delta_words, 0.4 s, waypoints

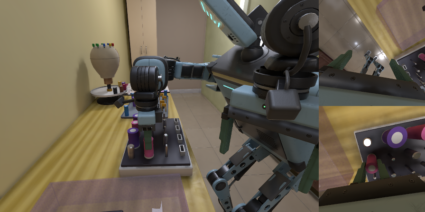R -42 304 439, 0 100 0, -5 0 100, 31. L 165 194 217, 0 100 0, -69 0 73, 110. Base. Camera 414, -1 38 93, 100 2 0

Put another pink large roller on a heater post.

R down 10 ccw 1 close 3 L right 0 tipaway 0 B500501500
